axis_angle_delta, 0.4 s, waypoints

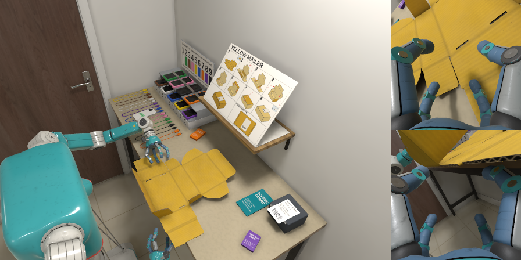R 346 -216 808, 53 84 10, 36 -11 -93, 90, tips 0 -52 123, 52 0 123, 0 52 123, -52 0 123. L 508 124 898, -7 -87 -48, -99 2 10, 77, tips 0 45 123, 45 0 123, 0 -46 123, -37 0 123. Base. Camera 177 -772 1900, 40 65 -65, 85 -53 0

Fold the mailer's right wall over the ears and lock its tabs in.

right position: 0.0 0.0 0.0; gripper: 9.1; thumb: 0.0 0.0 0.0; index: 0.0 0.0 0.0; middle: 0.0 0.0 0.0; ring: 0.0 0.0 0.0
left position: -2.0 0.0 -0.6; rotation: -0.05 -1.00 0.00 18.4; gripper: 7.7; thumb: 0.0 0.0 0.0; index: 0.0 0.0 0.0; middle: 0.0 0.0 0.0; ring: -2.1 0.0 -0.1
base: 0.0 0.0 0.0
